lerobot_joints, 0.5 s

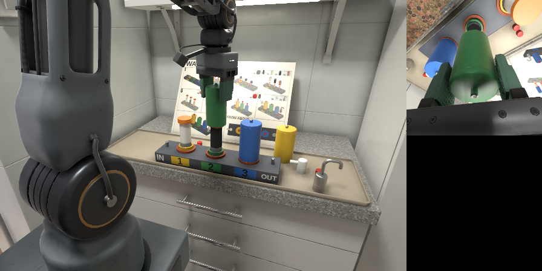R joints 11 4 105 0 71 -166, 438 -77 216, 0 0 -100, 43 90 0, 55. Torso joints 404. Camera -133 -261 364, 85 33 -40, 36 -93 -2
{"j1.pos": 11.5, "j2.pos": 3.5, "j3.pos": 105.2, "j4.pos": 0.0, "j5.pos": 71.2, "j6.pos": -166.0, "grip.pos": 58, "t1.pos": 403.8}

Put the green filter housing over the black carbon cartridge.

{"j1.pos": 11.5, "j2.pos": 7.0, "j3.pos": 112.1, "j4.pos": 0.0, "j5.pos": 60.8, "j6.pos": -166.0, "grip.pos": 55, "t1.pos": 403.9}
